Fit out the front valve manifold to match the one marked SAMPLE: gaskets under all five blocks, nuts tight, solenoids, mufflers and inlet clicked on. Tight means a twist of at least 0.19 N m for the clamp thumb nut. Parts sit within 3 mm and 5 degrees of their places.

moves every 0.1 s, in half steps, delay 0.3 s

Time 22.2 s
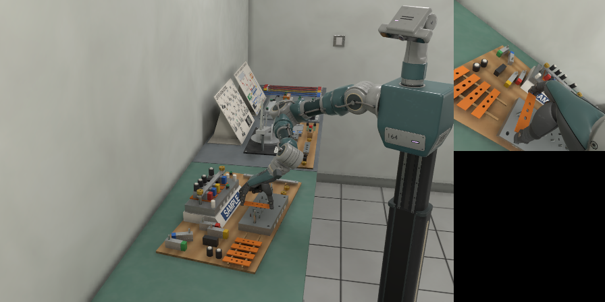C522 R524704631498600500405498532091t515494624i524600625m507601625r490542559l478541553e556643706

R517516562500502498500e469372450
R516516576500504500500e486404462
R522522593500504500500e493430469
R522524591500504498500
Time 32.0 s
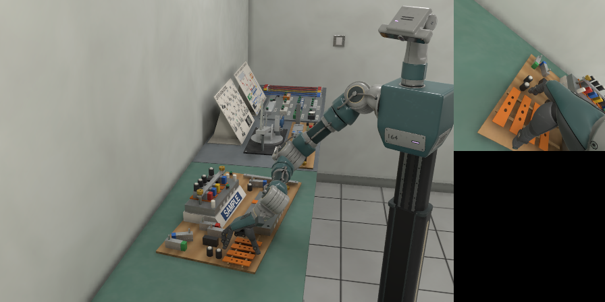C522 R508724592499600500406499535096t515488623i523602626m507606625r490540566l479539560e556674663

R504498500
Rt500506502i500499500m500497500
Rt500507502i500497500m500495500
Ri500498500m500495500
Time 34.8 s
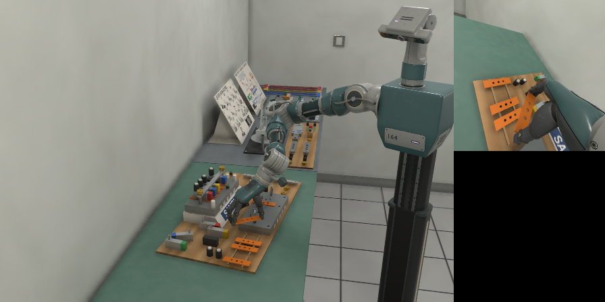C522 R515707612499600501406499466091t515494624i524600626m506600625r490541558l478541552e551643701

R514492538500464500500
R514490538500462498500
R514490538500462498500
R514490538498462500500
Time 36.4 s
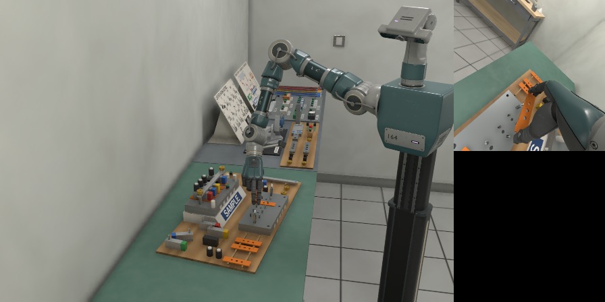C522 R525702643500600500492500400091t515494624i524600626m506600625r490541558l478541552e552585701

R514494536500462500500t500505501i499495501r500501499
R514492536500462500500
R516492538500462498500
R516492538500462498500
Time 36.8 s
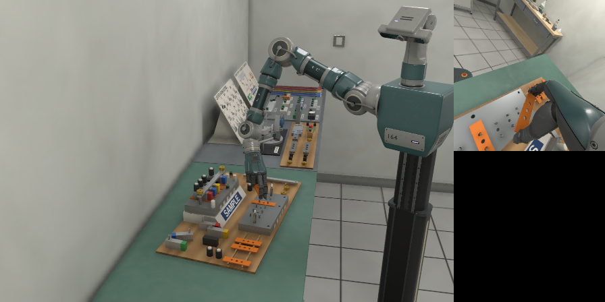C522 R528700652501600500520499402091t515494624i524600626m506600625r490541558l478541552e552582700

R514492536500462500500
R514492536500464500500
R514492536500464500500
R516492536500462498500e493500489
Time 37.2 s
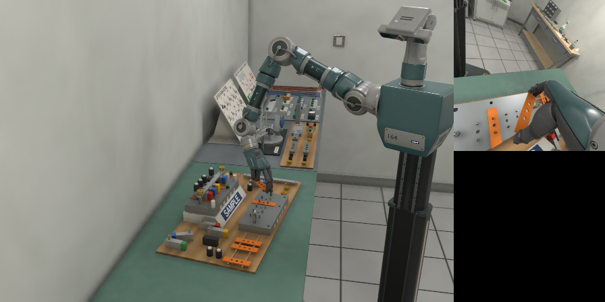C522 R530699660501600499548499412091t515494624i523599626m506600625r490542557l478542552e552581699

R516492536500462498500
R514494536500464500500
R512496534500466500500
R513502532500468500500
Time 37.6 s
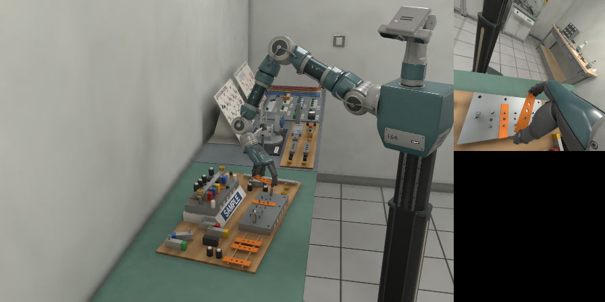C522 R533698667501600499570499429091t515493624i523599626m506600625r490542557l478542552e551580697

R511512527500472500500
R512522523500478498500
R508536517500482500500
R509548513502484500500
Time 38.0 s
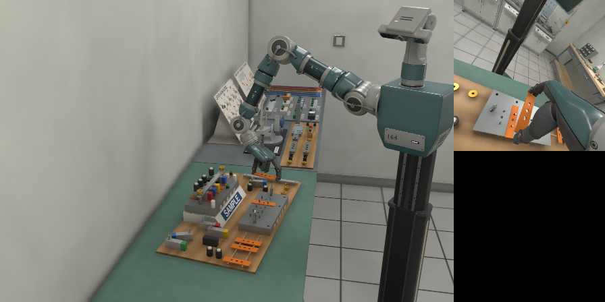C522 R535697675501600499586499449091t515493624i523599626m506600625r490542557l478542552e551580696

R507560509502490500500
R503566506500496500500
R504558502
R504542500
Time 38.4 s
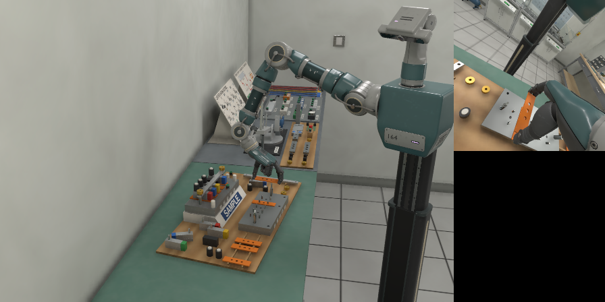C522 R537705679502600499593498463091t515493624i523599626m506600625r490542557l478542552e548586697

R504520498
hold
hold
hold
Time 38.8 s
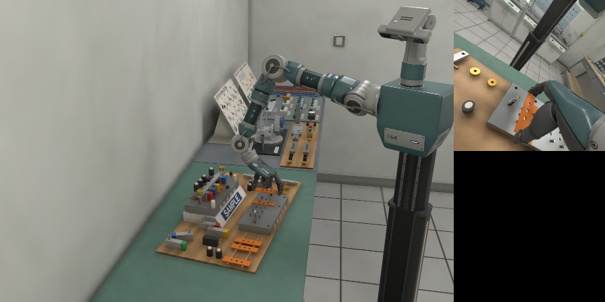C522 R537717680502600499594498465091t515493624i523599626m506600625r490542557l478542552e547599701

R502500500
hold
hold
hold
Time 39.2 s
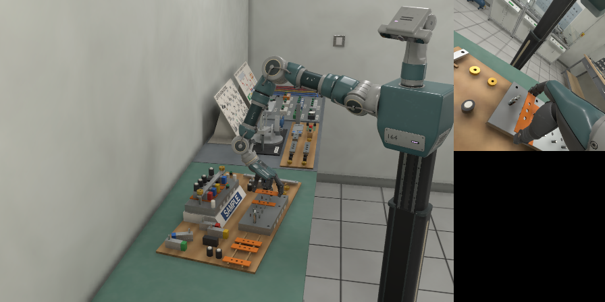C522 R537718679502600499593498465091t515493624i523599626m506600625r490542557l478542552e547600701

R502502500496500504500
R500506502491502507500
R500512502493502505500
R502516502
R502514500
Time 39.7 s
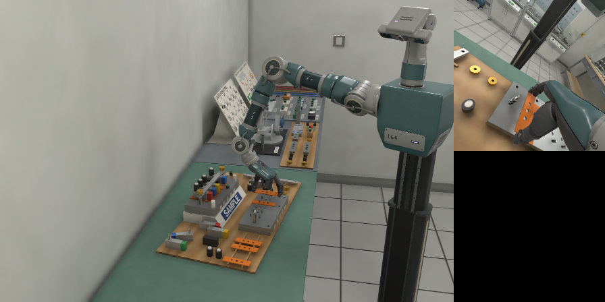C522 R536719680501600498594499465091t515493624i523599626m506600625r490542557l478542552e547600701

R502510500500500502500
R504508498502500504500
R504510498502500504500
R502512500502500504500
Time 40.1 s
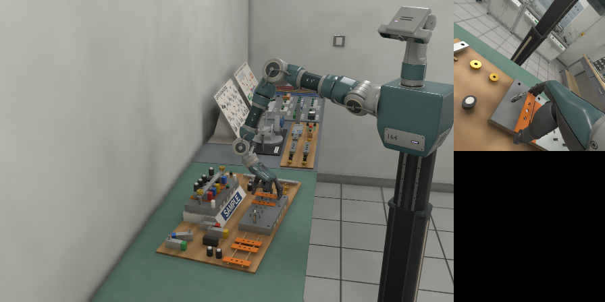C522 R536722680499600495593499464091t515493624i523599626m506600625r490542557l478542552e548602703

R502510500501500506500
Rt500507501m500496501
R502508502
R502508502502500502500
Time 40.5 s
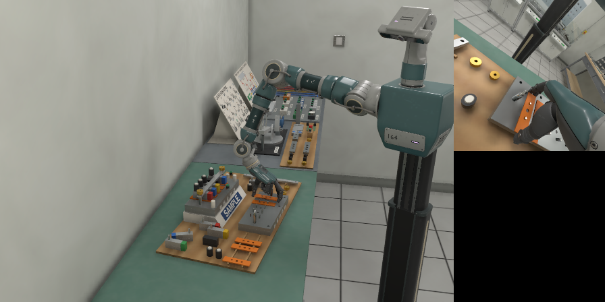C522 R536724680496600496593502464092t515494624i523600626m506600625r490542557l478542552e548604703

Rt500506501i500497500m500497501r500500501
Rt500505501i500498500m501498501l501499501
Rt500504501m500499501r500499502l501499502
R502504500t500503501i501499501r500499503l500499503
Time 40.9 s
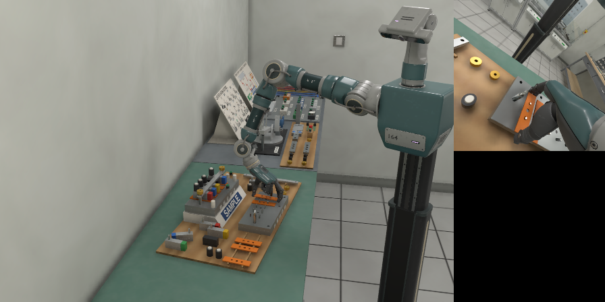C522 R536724680496600496593502464091t515494624i523600626m506600624r490542557l478542552e548604703

R504500500t500502500m500499501l500500502
Rt500501500i500499500m500499500r500501499l500500499
Rt500499500i499500500m500500499r500500498
Rt500499500i499501500m500502500r500500498
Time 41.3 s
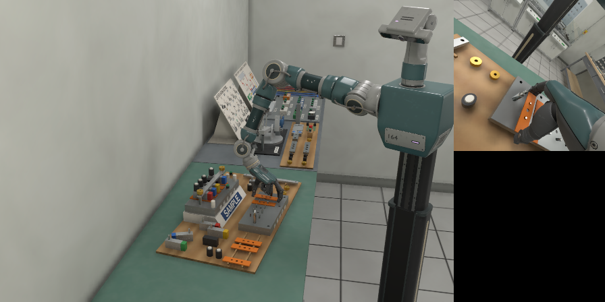C522 R536724680496600496593502464092t515494624i523601625m506601624r490541559l479540554e548604703

Rt500499500i500502500m500503500r500500499
Rt500498500i500502500m500503501
Rt500497499i500504498m500505500
Rm500506500
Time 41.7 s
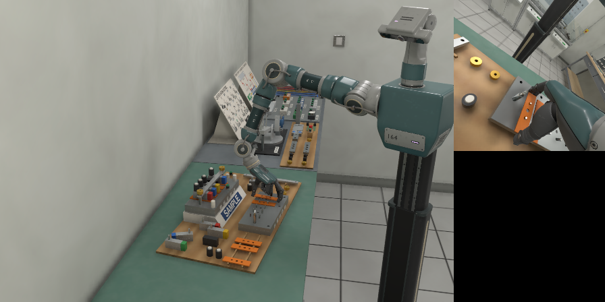C522 R536724680495600496593503464094t515492624i523602626m506601624r490541559l478540553e548603703

R504502500i500504499
Rt500499500i500500501m500504500
hold
hold
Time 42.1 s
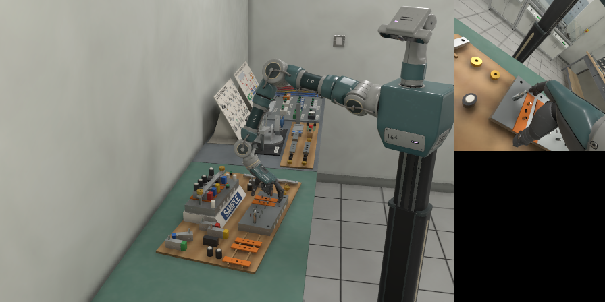C522 R536724680495600496593503464096t515490623i523605624m506604624r490542558l478540553e548603703

hold
hold
hold
hold
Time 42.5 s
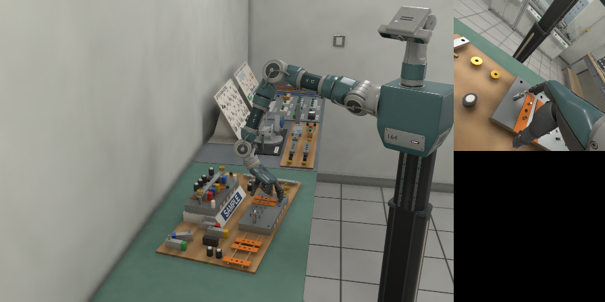C522 R536724680495600496593503464096t515489623i523603625m506607624r490542558l478540553e548603703

Ri500502499e508514515
hold
Rm501500501e510516517
hold
Ri501504499e510514515
Ri501505498m500499500
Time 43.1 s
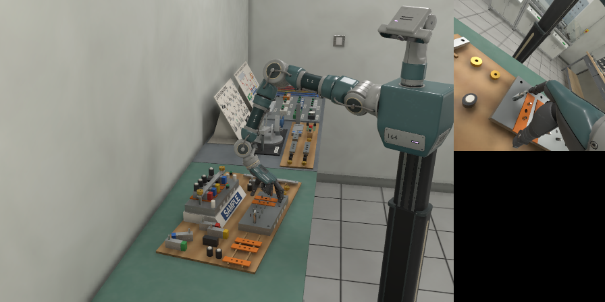C522 R536724680495600496593503464096t515489623i523603625m506608624r490542558l478540553e549604705

R504488498t500505501i501497500m500492501r500499508l500499507e507500509
R504464500t500510501i501490500m500487501
R502440496t500512501i501491500m500487501
R503428494500502500500t500512500i500494499m500488500
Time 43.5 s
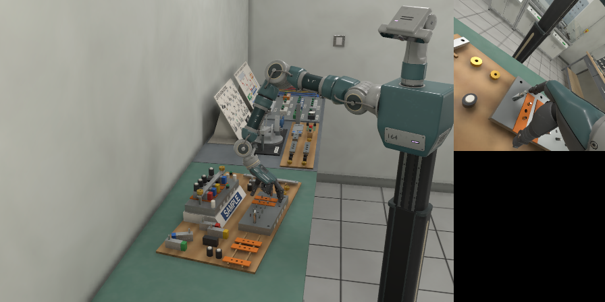C522 R536724680495600496593503464096t515489623i523604625m507608624r490542558l478540553e551605707

R499430488500506500500t500510500i500493499m500488500
R496440481500508500500t500511500i500490500m500488500
R493454471500512498500t500511500i500489500m500488500
R490464463498518498500t500510500i500488500m500488500
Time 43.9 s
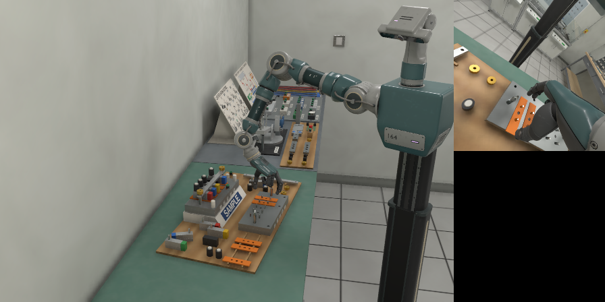C522 R536715679494600496593504464078t515500625i524593626m507594626r490540566l478539560e553595707

R487474452498522500500t500509500i500490500m500495500
R484486444500524500500t500502500i500495500m500496500
R483498436498528498500t500503500i500497500
R480506427498534498500t500502499i500497499m500497499l501500499
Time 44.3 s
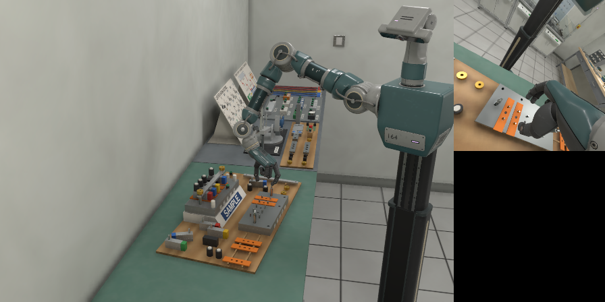C522 R534702674495600497589503455048t515515625i524579626m507577625r490541566l478539560e554588706

R477512419498538500500t501507499i500495499m500496499r500500497l501500497
R475514415498538500500t500501500i500501500m499500500r499500500l501500500
R475512415498538500500i500502500m500501500r500500501l500500501
R477512415500538500500
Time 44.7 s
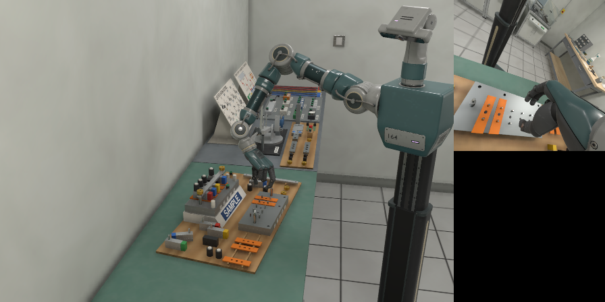C522 R530701660496600497577501437038t515520624i524573625m507573625r490541566l479539560e553591706

R477514415500540500500m500501500
R477514413498540498500
R477514413498538498500
R477514415500538500500
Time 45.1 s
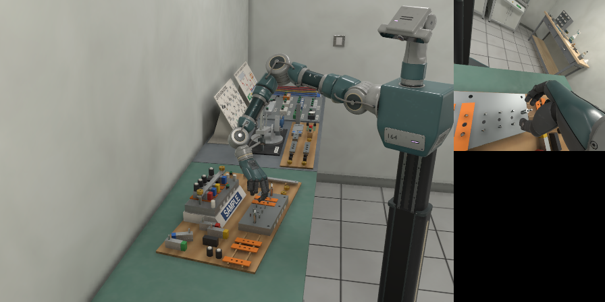C522 R524704642496600498556500417036t515521624i524573625m506572625r490540566l479539560e550602706

R475514415500540500500
R475512411500540500500
R477514411500540500500
R477512413500540502500
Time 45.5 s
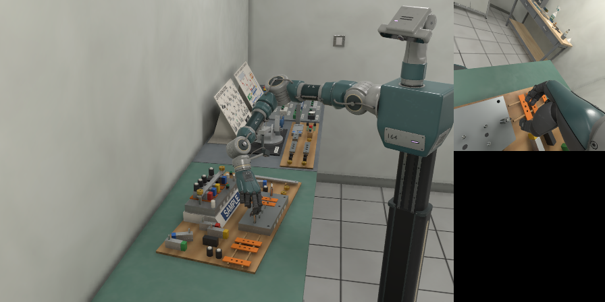C522 R518707623498600498530499405037t515521624i524573625m506573625r490541566l479539560e551624707

R477512413500538502500
R479514415500538500500
R480520421502536500500
R481524430502532500500
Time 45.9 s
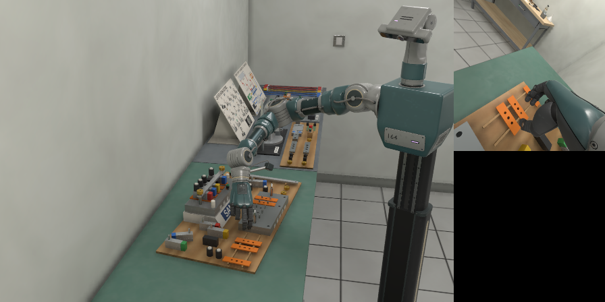C522 R512709604499600498501498400037t515521624i524573625m506573625r490541566l479539560e550643699

R486534444500526502500
R492544463500518502500
R498548482500510502500e513538469
R503544492
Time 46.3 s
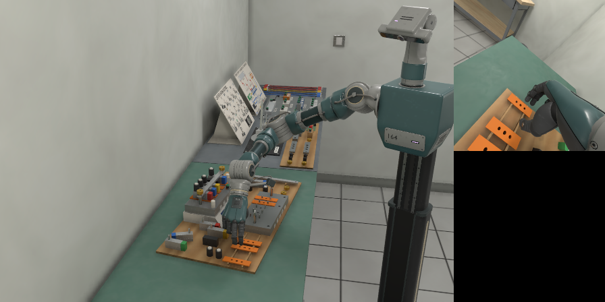C522 R507713587500600498474498403037t515521624i524573625m506573625r490541566l479539560e548655684

R504532500
R504514502
hold
hold
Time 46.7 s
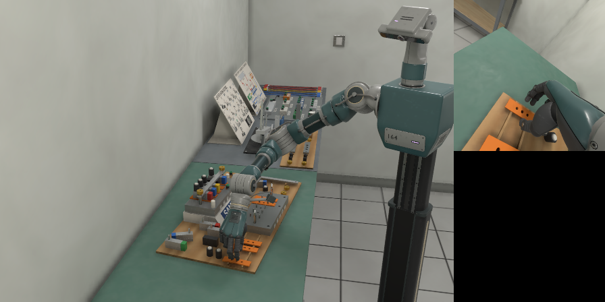C522 R505723581499600498466498406037t515521624i524573625m506573625r490541566l479539560e551663677

hold
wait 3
R500508496502502500500
R501518492
R503520492
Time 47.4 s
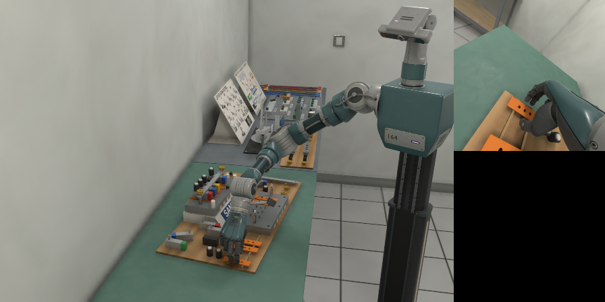C522 R505725582499600498466498406037t515521624i524573625m506573625r490541566l479539560e551664677

R502518498500500500500
hold
hold
hold
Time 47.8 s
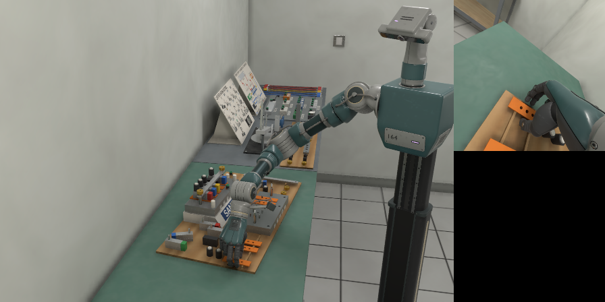C522 R505728580499600499465499406037t515521624i524573625m506573625r490541566l479539560e551665675

Rt500505500i500496501m500496501
hold
Rt500505500i500496500m500495500
Rt500501499m500498499
Rt500505499i500496499m500497499r500500498l500500499
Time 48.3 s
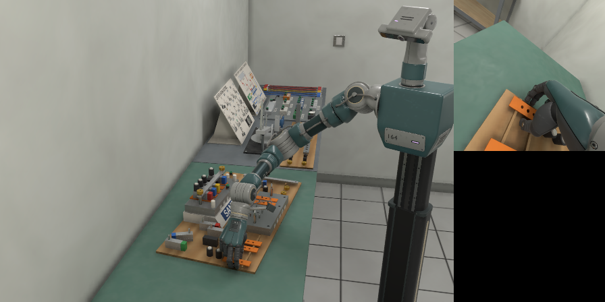C522 R505729581499600499465499406035t515522624i524572625m506572625r490541566l479539560e552666675

Rt500507498i500496499m500497499r500500497l500500497
Rt500499500i500500501m500501500r499500500l500499500
Rt500501500i500499500m500499500r500500501
Rt501504499i499497499m500497499r500500498l500501498
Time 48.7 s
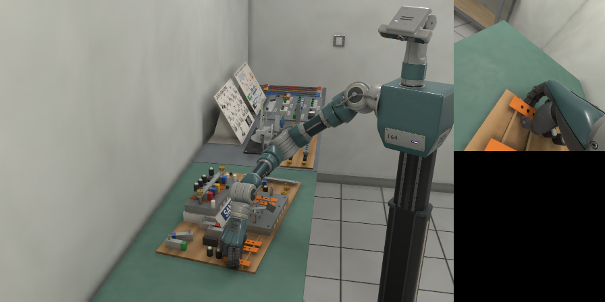C522 R505729581499600499465499406026t515527624i524568625m506567625r490541566l479539560e552666675

Ri499497499m500497499l501501497
R502488500t500506499m500497499r500500497
R502468500t500505499r500500497l501501498
R504450504l500500498
